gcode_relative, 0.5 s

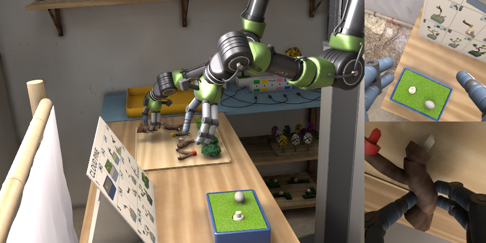R 479 -553 71, 22 -15 -96, -11 98 -18, 19, tips 0 -17 144, 12 19 147, -12 20 147. L 608 160 311, 39 2 -92, -4 -100 -4, 85, tips 0 52 146, 12 -50 147, -12 -50 147. Base. Camera 1070 1118 734, -38 -86 -34, -90 43 -6

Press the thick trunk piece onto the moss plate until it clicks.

T1 G91 G1 X-0.5 Y-0.3 Z7.5 A0.0 B0.0 C0.0 S4.2
T1 M100 (thumb) 0.0 -0.1 1.0
T1 M100 (middle) 0.0 -0.7 -1.0
T2 G91 G1 X0.0 Y0.0 Z0.0 A0.0 B0.0 C0.0 S84.9
